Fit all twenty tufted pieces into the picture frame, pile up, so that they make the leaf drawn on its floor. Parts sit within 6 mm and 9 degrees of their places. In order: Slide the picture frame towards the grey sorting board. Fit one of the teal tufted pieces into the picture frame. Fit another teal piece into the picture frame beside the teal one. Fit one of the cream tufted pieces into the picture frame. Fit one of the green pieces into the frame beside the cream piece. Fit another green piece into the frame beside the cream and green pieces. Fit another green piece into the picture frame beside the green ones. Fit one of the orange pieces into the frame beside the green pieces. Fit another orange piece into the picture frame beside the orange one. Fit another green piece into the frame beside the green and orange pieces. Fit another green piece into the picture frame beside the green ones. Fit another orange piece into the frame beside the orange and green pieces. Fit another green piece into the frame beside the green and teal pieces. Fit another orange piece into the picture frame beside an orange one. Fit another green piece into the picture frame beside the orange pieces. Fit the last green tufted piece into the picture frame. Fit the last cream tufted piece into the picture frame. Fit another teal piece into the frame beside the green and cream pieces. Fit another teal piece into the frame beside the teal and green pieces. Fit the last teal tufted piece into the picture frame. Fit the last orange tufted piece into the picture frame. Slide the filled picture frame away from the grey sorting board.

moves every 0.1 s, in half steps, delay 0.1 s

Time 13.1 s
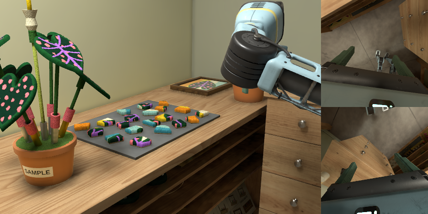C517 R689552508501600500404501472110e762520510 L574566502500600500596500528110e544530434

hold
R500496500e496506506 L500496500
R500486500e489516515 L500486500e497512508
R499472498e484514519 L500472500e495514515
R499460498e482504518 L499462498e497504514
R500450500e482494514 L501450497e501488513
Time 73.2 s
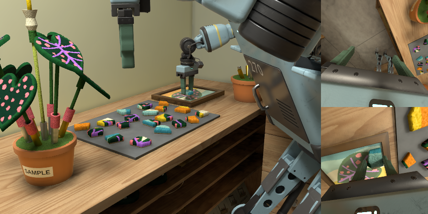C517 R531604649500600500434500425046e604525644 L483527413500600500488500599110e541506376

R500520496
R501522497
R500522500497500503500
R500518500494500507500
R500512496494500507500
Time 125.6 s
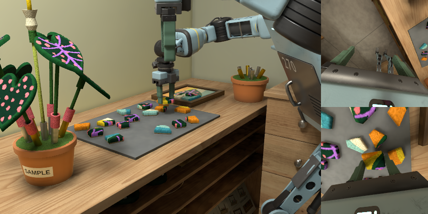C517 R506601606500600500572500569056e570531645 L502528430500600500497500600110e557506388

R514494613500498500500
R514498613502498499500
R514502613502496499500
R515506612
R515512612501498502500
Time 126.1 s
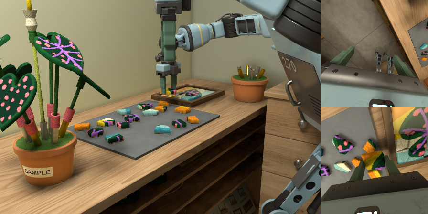C517 R510599636501600500570499571056e583528651 L502527430500600500497500600110e557505388

R513514607501496502500
R511514591
R508514568
R505512545500498500500
R503510529
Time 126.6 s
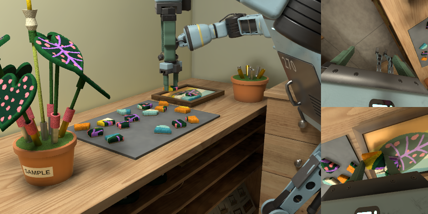C517 R513602662500600500569500573056e587528652 L502527430500600500497500600110e557505388

R501504513
hold
hold
R500508500
R500516500502498499500
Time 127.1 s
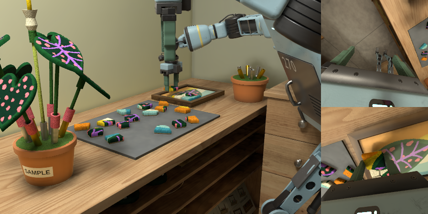C517 R514604666500600500568500573056e586528652 L502527430500600500497500600110e557505388

R500522500
R500522500500500500500
R500522500493502505500
R500518500489500511500
R503510497490500508500
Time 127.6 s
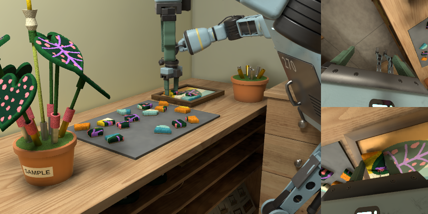C517 R514609666498600498568503574056e586530652 L502527430500600500497500600110e557505388

R504504490495500504500
R504502488
R503500490500500500517
hold
hold
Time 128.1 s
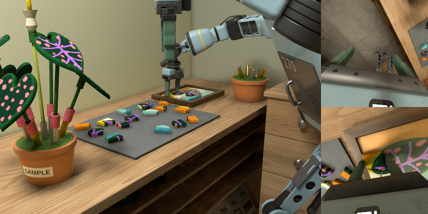C517 R514610663495600494567507574068e588530652 L502527430500600500497500600110e557505388

hold
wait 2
R500494500
R500484500
R500474500
R501472497500498500497
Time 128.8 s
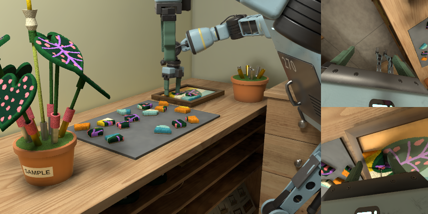C517 R514608663495600494567507574073e588529653 L502527430500600500497500600110e557505388

R495476487500494500500
R488482475500486500497
R475484454502478499500
R467482436502474499497e471498492
R457480416502472499500e461498488
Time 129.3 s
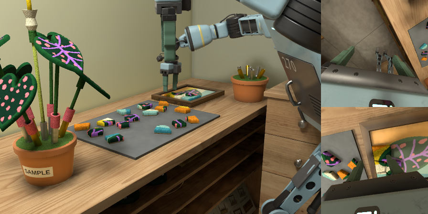C517 R511602656496600495558507581064e588528653 L502527430500600500497500600110e557505388

R449480402502470499497
R447482396501470497500
R446484394502470499497
R446488394502470499500
R446494394502472499497
